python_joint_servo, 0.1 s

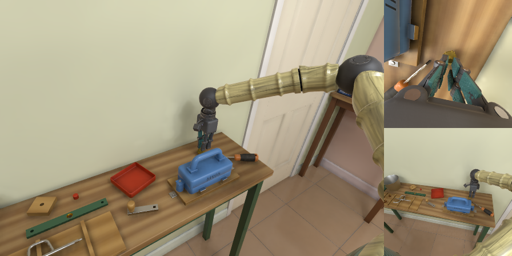R joints 116 50 47 94 -74 -67 -52, 786 -376 909, 0 0 -100, 100 -5 0, 11. Torso joints 644. Base. Camera 191 196 1514, 65 -54 -53, -60 -80 7
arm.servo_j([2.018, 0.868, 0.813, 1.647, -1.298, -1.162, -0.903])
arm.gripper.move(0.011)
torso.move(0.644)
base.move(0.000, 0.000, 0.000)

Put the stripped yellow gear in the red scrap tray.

arm.servo_j([2.025, 0.869, 0.813, 1.648, -1.295, -1.167, -0.905])
arm.gripper.move(0.008)
